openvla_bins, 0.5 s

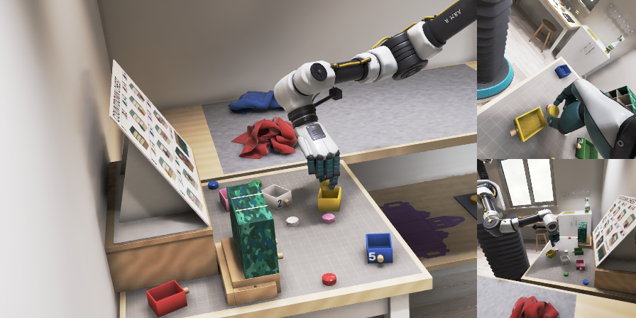R 203 51 1565, 11 91 40, 40 33 -86, 13, tips 15 26 124, 15 65 125, 7 43 69, -9 41 61, -21 40 55. Base. Camera 772, -11 -91 -40

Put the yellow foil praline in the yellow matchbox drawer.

133 118 147 129 131 129 0 128 128 128 128 128 128 128 128 128 128 128 128 128 128 128 128 128 128
